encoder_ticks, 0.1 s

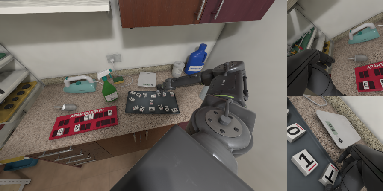R joints 84 85 -122 96 36 -29 76, 444 -520 934, 0 0 -100, 91 -41 0, 32, tips 13 9 91, 13 70 91, 5 36 62, -8 34 55, -18 33 50. L joints 132 43 -115 105 88 -68 62, 546 164 1296, 0 0 -100, -100 0 0, 81, tips 13 10 103, 18 -89 104, 3 -90 105, -11 -90 102, -24 -88 86. Torso joints 856. Base. Head -41 48. Camera 113 -53 1525, 50 -44 -75, -66 -75 0
2998,3011,655,3135,2457,1719,2912,32,13,9,91,13,70,91,5,36,62,-8,34,55,-18,33,50,3547,2541,741,3245,3045,1270,2750,81,13,10,103,18,-89,104,3,-90,105,-11,-90,102,-24,-88,86,856,0,0,2048,1579,2595

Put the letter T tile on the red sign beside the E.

2999,3011,654,3134,2461,1723,2904,32,13,9,91,13,70,91,5,36,63,-8,34,55,-18,33,49,3547,2541,741,3245,3045,1270,2750,81,13,10,103,18,-89,104,3,-90,105,-11,-90,102,-24,-88,86,856,0,0,2048,1581,2595
